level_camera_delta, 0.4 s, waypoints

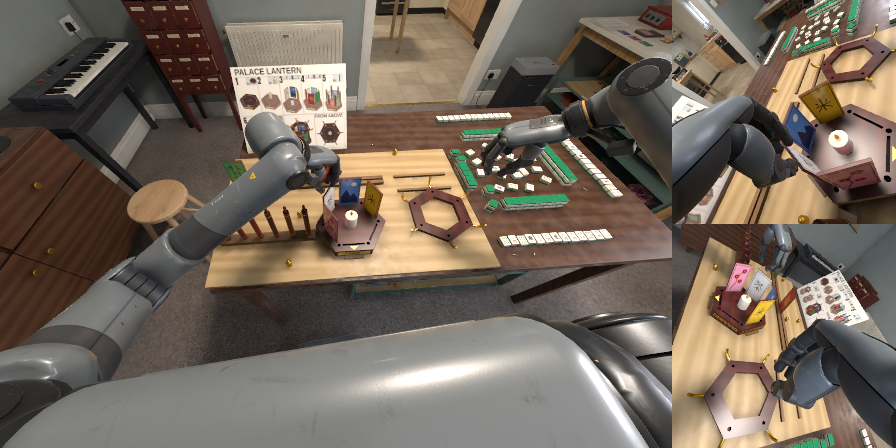R 380 378 392, 0 100 1, -90 -1 44, 11, tips 17 33 123, 25 60 125, 6 60 124, -13 40 67. L -26 443 403, 3 100 1, -67 3 -75, 17, tips 17 -30 123, 25 -63 124, 6 -63 125, -13 -40 66. Base. Head -8 58. Camera 645, 0 84 54, 100 0 0

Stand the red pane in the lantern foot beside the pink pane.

R500500500500500500499t500500500i500499500m500499500r500500500 L482515608499443501500t500500500i500500500m500500500r500500500 B500500500
